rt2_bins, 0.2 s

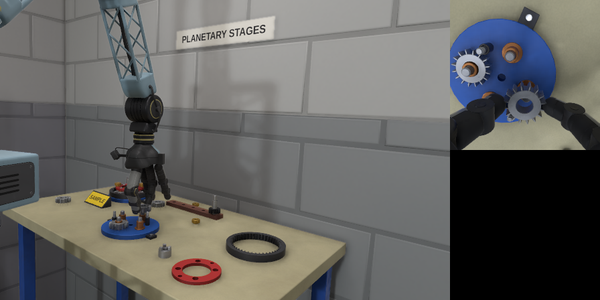R 598 -47 71, 0 0 -100, 100 6 0, 42, tips 0 -34 176, 30 95 176, 0 31 177, -30 108 170. Base. Camera -239 -569 348, 94 31 -11, 32 -95 5

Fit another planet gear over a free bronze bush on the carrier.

0 130 128 124 130 127 126 209 128 128 128 128 128 128 128 128 128 128 128 128 128 128 128
